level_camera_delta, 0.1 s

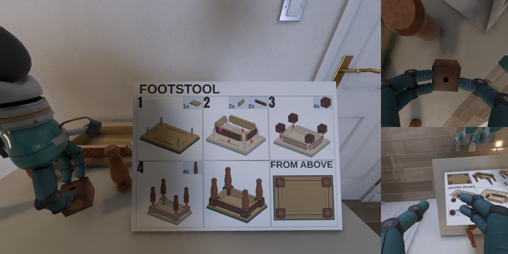R 303 -47 155, 0 100 0, -100 0 0, 51, tips 0 -35 145, 12 33 146, -12 33 146. L -234 226 166, 1 100 0, 49 0 -87, 37, tips 0 30 130, 12 -24 131, -12 -24 131. Base. Head 0 28. Camera 1066, 0 47 88, 100 0 0

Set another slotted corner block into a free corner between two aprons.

R500500500500500500499t500500500i500500500m500500500 L480482552500518500485t500492497i500506498m500506498 B500500500
